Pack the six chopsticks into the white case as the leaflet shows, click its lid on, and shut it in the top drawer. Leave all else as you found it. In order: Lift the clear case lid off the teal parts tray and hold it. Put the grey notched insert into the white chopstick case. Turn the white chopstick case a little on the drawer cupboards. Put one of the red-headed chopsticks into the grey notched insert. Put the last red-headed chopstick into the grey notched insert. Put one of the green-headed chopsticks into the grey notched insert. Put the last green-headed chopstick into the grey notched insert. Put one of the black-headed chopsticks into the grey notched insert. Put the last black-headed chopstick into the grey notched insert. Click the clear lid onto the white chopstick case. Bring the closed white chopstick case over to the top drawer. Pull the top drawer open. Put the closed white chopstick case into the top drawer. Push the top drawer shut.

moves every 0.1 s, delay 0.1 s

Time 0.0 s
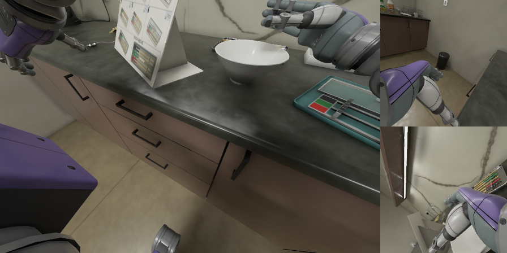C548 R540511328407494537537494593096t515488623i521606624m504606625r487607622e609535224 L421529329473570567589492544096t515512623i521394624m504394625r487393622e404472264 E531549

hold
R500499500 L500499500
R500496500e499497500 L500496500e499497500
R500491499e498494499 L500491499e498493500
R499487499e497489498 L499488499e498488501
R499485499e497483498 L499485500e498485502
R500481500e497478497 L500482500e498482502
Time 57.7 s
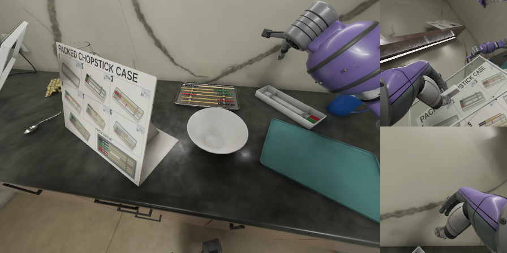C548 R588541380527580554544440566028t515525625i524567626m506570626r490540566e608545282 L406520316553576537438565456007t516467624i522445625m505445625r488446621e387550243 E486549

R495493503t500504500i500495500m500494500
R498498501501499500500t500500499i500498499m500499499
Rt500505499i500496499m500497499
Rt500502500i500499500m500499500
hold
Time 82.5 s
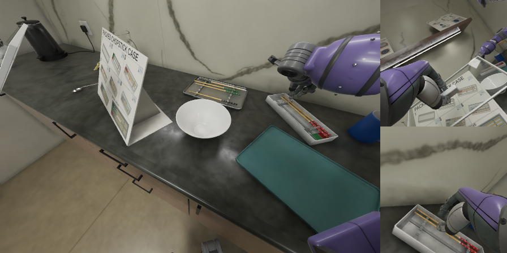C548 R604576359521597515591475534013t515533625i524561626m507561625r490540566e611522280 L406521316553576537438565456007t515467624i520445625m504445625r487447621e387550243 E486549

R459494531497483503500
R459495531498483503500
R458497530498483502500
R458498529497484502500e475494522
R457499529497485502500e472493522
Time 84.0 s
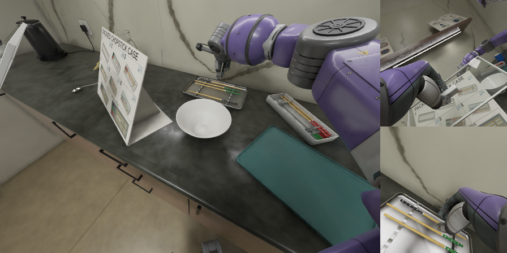C548 R536582402505600509546490588013t515533625i524561626m507561625r490540566e559526310 L406521316553576537438565456007t515467624i520445625m504445625r487447621e387549243 E486549

R495517502
R500509501
R500503500
hold
hold
hold
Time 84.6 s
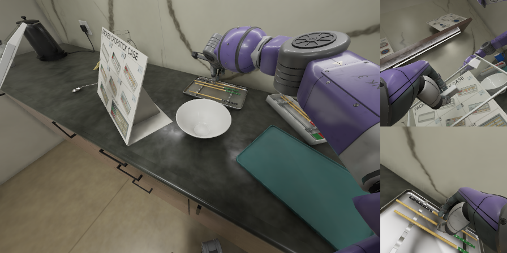C548 R534586403505599509546490588013t515533625i524561626m507561625r490540566e557529310 L406520316553576537438565456007t515467624i520445625m504445625r487447621e387549243 E486549

hold
R501507500500499500500
R501514500e499504500
R501516500
R500512500
R500507500
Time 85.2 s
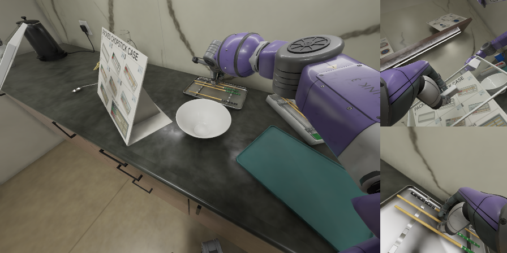C548 R535592403505599509545490589013t515533625i524561626m507561625r490540566e557531311 L406521316553576537438565456007t515467624i520445625m504445625r487447621e387550243 E486549

R500502500
hold
Rt500504500i500497500m500497500
Rt500506500i500494500m500494500
hold
Rt500506500i500494500m500494500
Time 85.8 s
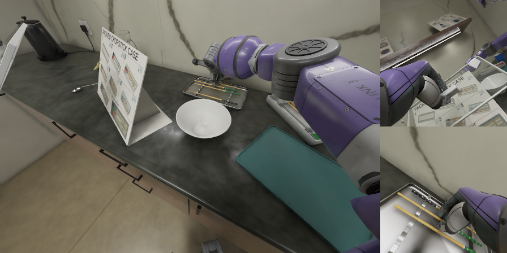C548 R535593403505599509545490589005t515537625i524557626m507557626r490540566e557531311 L406521316553576537438565456007t515467624i520445625m504445625r487447621e387550243 E486549

Rt501502499m500499499
Rt501506498i499497499m499497498r500500499
Rt501511496i498496498m499495497r500500497
Rt501513495i498495497m499494497
Rr500500497
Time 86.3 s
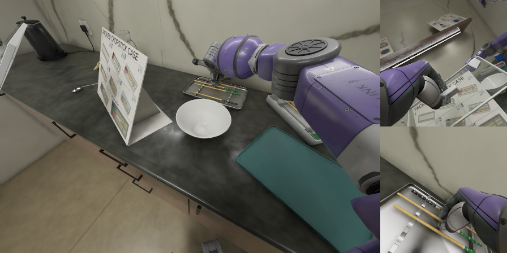C548 R535593403505599509545490589002t515538625i524555626m506555625r490540564e557531311 L406521316553576537438565456007t515467624i520445625m504445625r487447621e387550243 E486549

R500498500i499494498r500500497
R500490500
R501480500r500500497
R504473497500501500500
R510473492500503500500r500501497
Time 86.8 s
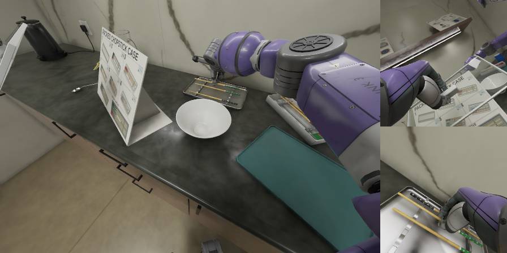C548 R535587402505599509545490589001t515539624i524555626m506555625r490541560e559527310 L406521316553576537438565456007t515467624i520445625m504445625r487447621e387550243 E486549

R523476484501507500500e530478493
R533482476502511499500
R539487472503513499500r500501498
R540491471503513499500
R542494470502514499500
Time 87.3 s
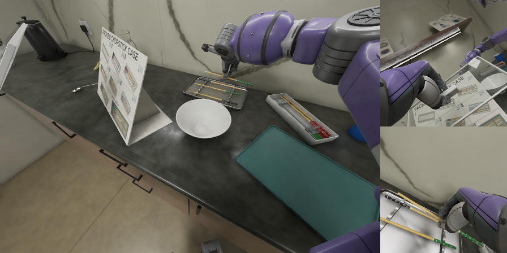C548 R550576392507599513559485579001t515539624i524555626m506555625r490542557e578519304 L406521316553576537438565456007t515467624i520445625m504445625r487447621e387550243 E486549

R541495470502514499500
R542496470502514498500e531495482
R542497470502514498500e529495481
R542498470501514498500
R542499470501514498500
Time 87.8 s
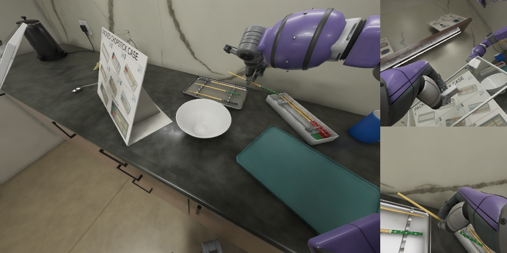C548 R572573375513598515577480561001t515539624i524555626m506555625r490542556e596517294 L406521316553576537438565456007t515467624i520445625m504445625r487447621e387550243 E486549

R541500471502514498500
R541500471502514498500
R541501471501514498500
R541503471501514497500e521504477
R541505471501514497500
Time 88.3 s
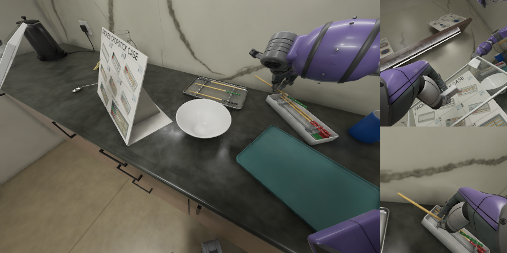C548 R595573359521597514589476538001t515539624i524555626m506555625r490542556e609520282 L406521316553576537438565456007t515467624i520445625m504445625r487447621e387550243 E486549

R539507473501513497500
R535513475501511497500
R528517480501509498500
R516517488500506499500t500511497r500501500
R507515495
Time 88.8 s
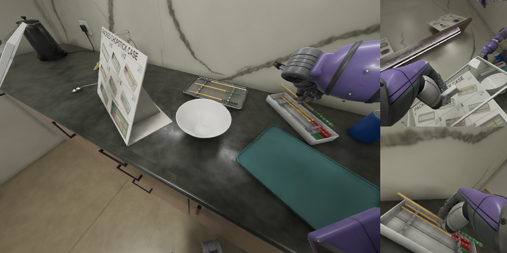C548 R613579346527596512594471519001t515539624i524555626m506555625r490542556e616525273 L406520316553576537438565456007t515467624i520445625m504445625r487447621e387549243 E486549

R501509500
hold
hold
R500500500
R500501500
R500505500502502500500
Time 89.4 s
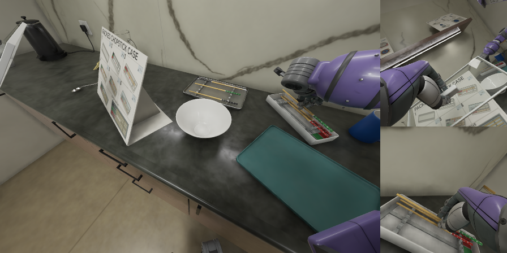C548 R614583346528595511594471518001t514538625i524554626m506555625r490543556e616526273 L406520316553576537438565456007t515467624i520445625m504445625r487447621e387549243 E486549

R501509501503503500500
R501511501
R501511500501501501500
R500510500 Lt499485495i500510496r500501500
R500509500t501509497i499495498m500496498
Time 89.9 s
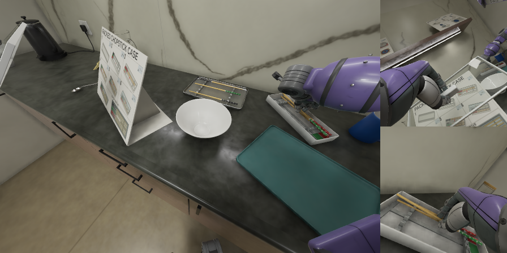C548 R615588346527595513595471514001t514538625i524554626m506555625r490543556e615527275 L406520316553576537438565456007t515467624i520445625m504445625r487446621e387549243 E486549

R500506500t500503499i500498499m500499499
Rt500499500i500501500m500501500
Rt500499500i500502500m500501500
Rt500498500i500502500m500502500
Rt500498500i500503500m500503500
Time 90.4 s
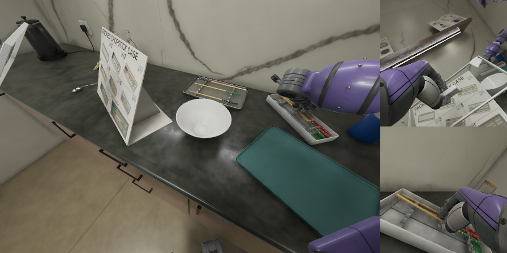C548 R615590346527595513595471514005t514536625i524556625m506557625r490543556e615527275 L406520316553576537438565456007t515467624i520445625m504445625r487446621e387549243 E486549

Rt500496500i500504500m500504500
Ri500504500m500503500r500499503
Rt501498500r500498504
hold
hold
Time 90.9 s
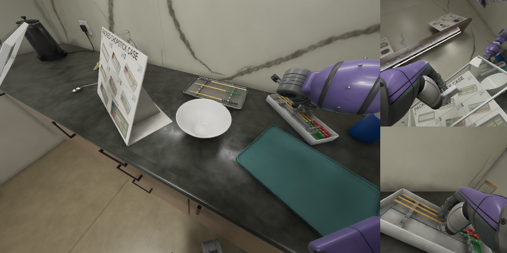C548 R614590346527595513595471514012t514533625i524561625m506560625r490541559e615527275 L406520316553576537438565456007t515467624i520445625m504445625r487446621e387549243 E486549

hold
R500489500 Lr501503499
R499478500e503494497
R493472504500498500500r500500502e499492499
R485472509499495501500r500499504e496491504
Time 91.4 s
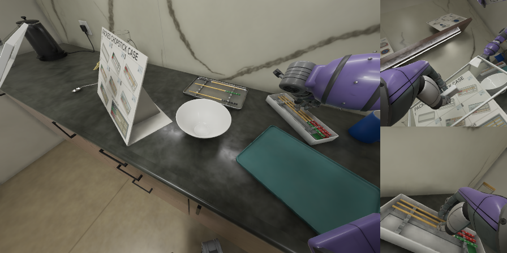C548 R613582347527595514595471515012t515533625i524561625m506560625r490541560e615526274 L406521316553576537438565456007t515467624i520445625m504445625r488447621e387550243 E486549

R473478517499491502500r500499505e491490512
R462484524498487502500e486488518
R455489528498485502500r500500502e481487523
R454493528498484502500r500500501
R454496528497484503500r500500501
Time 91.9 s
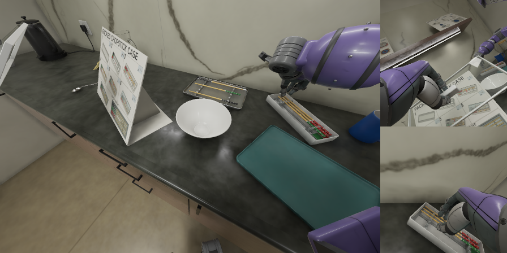C548 R593573359520597516589475538012t515533625i524561625m506560625r490540565e607519284 L406520316553576537438565456007t515467624i520445625m504445625r488447621e387549243 E486549

R455497528497485503500
R454498529497484502500
R454499528497484502500e473493521
R453501528497484502500e472495520
R454501529498484502500e471497519
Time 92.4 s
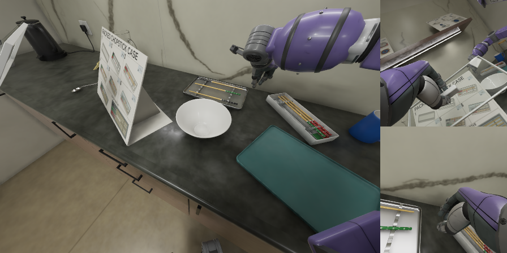C548 R568573375512598514575482564012t515533625i524561625m506560625r490540566e593516296 L406520316553576537437565456007t515467624i520445625m504445625r488447621e387549243 E486549

R455503528498484502500e470499518
R454505529497484502500e468502517
R455507528497485501500e464506518
R456511527497485501500e464509516
R463517523498487501500e468511512
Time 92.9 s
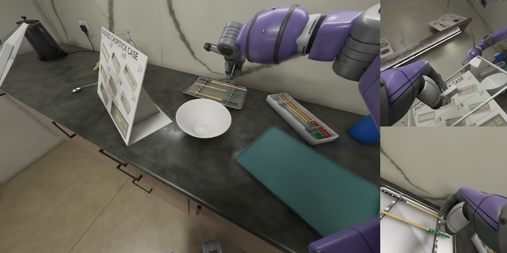C548 R543577390506599510553489584012t515533625i524561625m506560625r490540566e574518306 L406520316553576537437565456007t515467624i520445625m504445625r488447621e387549243 E486549

R473522518499490500500
R485523510499494500500
R496518503
R501510500
hold
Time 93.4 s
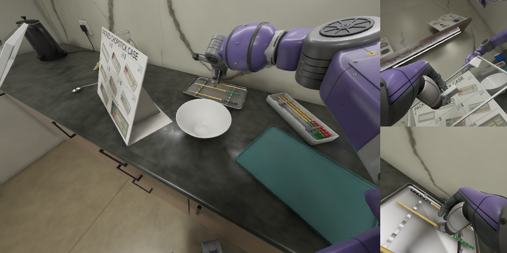C548 R535586395505600509545490589012t515533625i524561625m506560625r490540566e565524309 L406520316553576537438565456007t515467624i520445625m504445625r488447621e387549243 E486549

R501501500
hold
hold
hold
Lt500485496
R501500500
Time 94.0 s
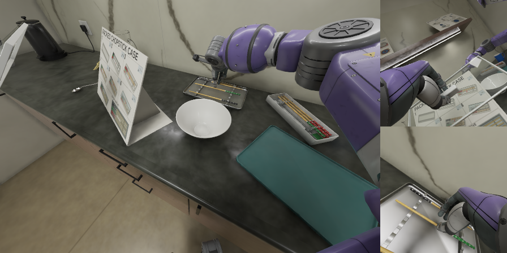C548 R535586395505600509545490589012t515533625i524561625m506560625r490540566e566524309 L406520316553576537438565456007t515467624i520445625m504445625r488447621e387549243 E486549

hold
hold
hold
R500507499
R499514499
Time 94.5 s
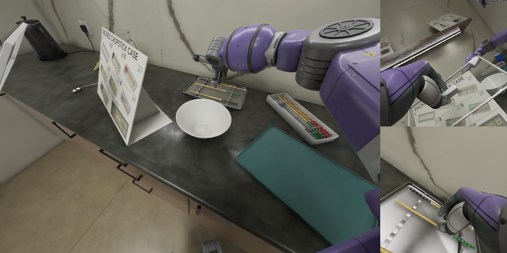C548 R535587395504600509545490589012t515533625i524561625m506560625r490540566e566525309 L406520316553576537438565456007t515467625i520445625m504445625r488447621e387550243 E486549

R499516499
R500512500
R500507500
hold
hold
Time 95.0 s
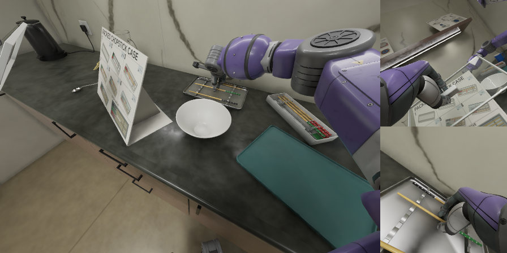C548 R535593395505600509545490589012t515533625i524561625m506560625r490540566e565528309 L406520316553576537438565456007t515467625i520445625m504445625r488447621e387549243 E486549

Rt500504500i500497500m500498500
Rt500506500i500495500m500495500
Rt500506500i500495500
Rt500506500i500494500m500495500 Lt501484495i500509497r500502499
Rt500503500i500494500
Rt501504498i499498499m500499499
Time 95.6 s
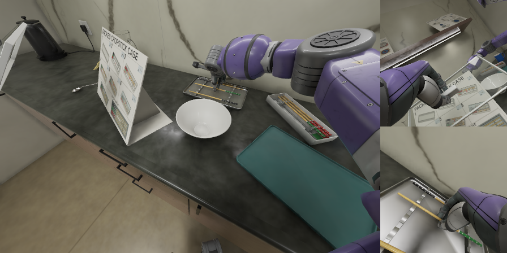C548 R535593395505600509545490589003t515538626i525555626m506556626r490540566e565528309 L406520316553576537438565456007t516467625i521445625m504445625r488447621e387549243 E486549

Rt501509497i498497498m500497498r500500498
Rt502513495i498495497m500495497r500500497
hold
Rt501512496i499494498m499494498r500500497
Rr500500497
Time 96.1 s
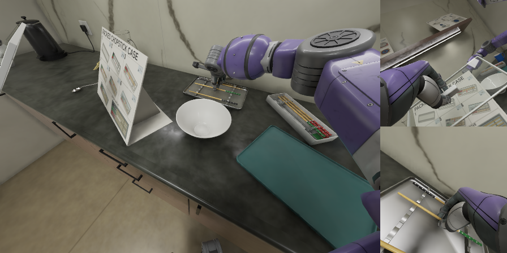C548 R535593395505600509545490589001t515539624i524556626m507556625r490540563e565528309 L406520316553576537438565456007t516467625i521445625m504445625r488447621e387549243 E486549

hold
Rm500494497r500500497
R500498500
R500489500r500501497
R501479499
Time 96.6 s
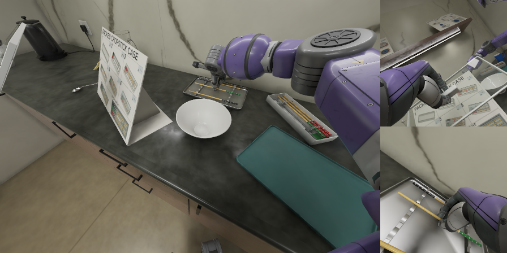C548 R535591395505600509545490589001t515539624i524555626m507555625r490540559e566527309 L406520316553576537438565456007t516467625i521445625m504445625r488447621e387549243 E486549

R505472497501504500500
R511470493502510500500r500501498e508481496
R523475485504517499500
R536481478505522498500
R544487474504523497500
